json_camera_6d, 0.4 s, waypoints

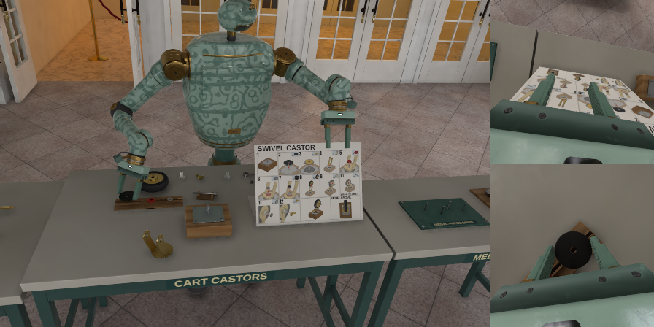R -450 115 1433, -26 96 7, -91 -27 32, 64. L 330 -66 1340, 0 100 1, -99 0 -12, 60. Base. Camera 902, 6 -86 -50
{"right": {"position": [-0.450, 0.115, 1.433], "rotation": [-0.325, -0.016, -0.946, -0.908, -0.274, 0.317], "gripper": 0.064}, "left": {"position": [0.330, -0.066, 1.340], "rotation": [0.122, 0.008, -0.992, -0.993, 0.003, -0.122], "gripper": 0.060}, "base": [0.000, 0.000, 0.000]}

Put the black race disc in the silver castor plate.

{"right": {"position": [-0.318, 0.102, 1.377], "rotation": [-0.058, 0.065, -0.996, -0.991, -0.126, 0.049], "gripper": 0.054}, "left": {"position": [0.330, -0.066, 1.341], "rotation": [0.122, 0.008, -0.992, -0.992, 0.003, -0.122], "gripper": 0.060}, "base": [0.000, 0.000, 0.000]}
